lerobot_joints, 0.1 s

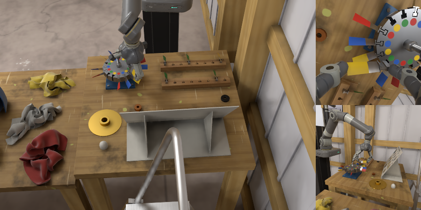R joints 15 38 17 81 -41 87 129, 643 -65 140, -17 -8 -98, -84 -51 19, 68, tips 0 -46 176, 30 94 176, 0 45 178, -30 94 176. Torso joints 749. Base. Camera 1717 162 1217, -63 -7 -77, -8 100 -3
{"j1.pos": 15.3, "j2.pos": 38.1, "j3.pos": 17.3, "j4.pos": 80.8, "j5.pos": -41.4, "j6.pos": 86.6, "j7.pos": 129.1, "grip.pos": 45, "thumb_x.pos": 0.0, "thumb_y.pos": -46.3, "thumb_z.pos": 175.5, "index_x.pos": 30.3, "index_y.pos": 94.3, "index_z.pos": 175.9, "middle_x.pos": 0.0, "middle_y.pos": 45.1, "middle_z.pos": 177.8, "ring_x.pos": -30.3, "ring_y.pos": 94.2, "ring_z.pos": 176.0, "t1.pos": 749.2, "forward.pos": 0.0, "left.pos": 0.0, "turn_left.pos": 0.0}

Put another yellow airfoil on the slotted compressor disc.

{"j1.pos": 17.0, "j2.pos": 41.4, "j3.pos": 12.1, "j4.pos": 74.4, "j5.pos": -37.3, "j6.pos": 90.2, "j7.pos": 140.4, "grip.pos": 35, "thumb_x.pos": 0.0, "thumb_y.pos": -35.7, "thumb_z.pos": 174.0, "index_x.pos": 30.3, "index_y.pos": 94.3, "index_z.pos": 175.8, "middle_x.pos": 0.0, "middle_y.pos": 26.4, "middle_z.pos": 174.4, "ring_x.pos": -30.3, "ring_y.pos": 94.2, "ring_z.pos": 176.0, "t1.pos": 749.2, "forward.pos": 0.0, "left.pos": 0.0, "turn_left.pos": 0.0}
